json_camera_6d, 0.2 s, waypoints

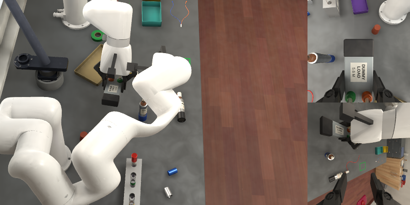R 11 -101 1491, -19 -7 98, 11 -99 -5, 52. L -136 -63 1641, -12 88 46, -99 -15 3, 53. Camera 2207, 6 -59 -81
{"right": {"position": [0.011, -0.101, 1.491], "rotation": [-0.976, -0.096, -0.195, 0.108, -0.993, -0.055], "gripper": 0.052}, "left": {"position": [-0.136, -0.063, 1.641], "rotation": [-0.095, 0.454, -0.886, -0.988, -0.148, 0.030], "gripper": 0.053}}

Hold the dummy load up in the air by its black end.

{"right": {"position": [0.004, -0.108, 1.508], "rotation": [-0.972, -0.091, -0.215, 0.124, -0.981, -0.147], "gripper": 0.052}, "left": {"position": [-0.111, -0.111, 1.646], "rotation": [-0.016, 0.343, -0.939, -0.992, -0.123, -0.029], "gripper": 0.044}}
